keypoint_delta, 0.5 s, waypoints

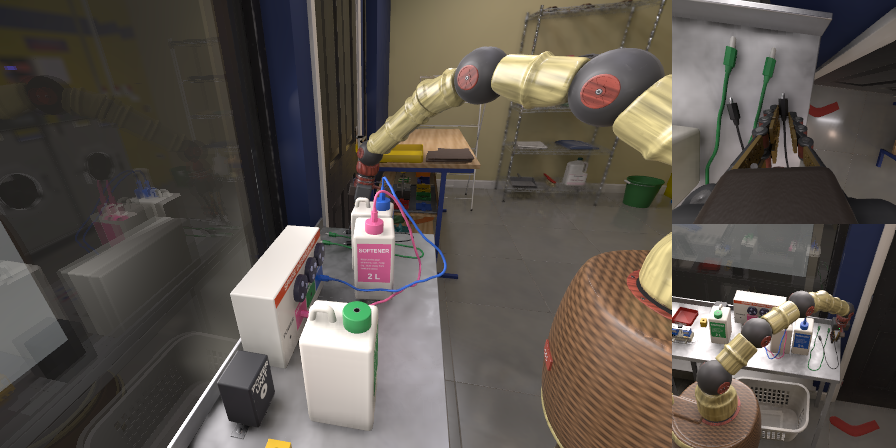R 46 515 1017, -19 98 2, 7 0 100, 14. Camera 539, -2 44 90, 100 5 0

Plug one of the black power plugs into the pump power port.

R506305484503500512500500484
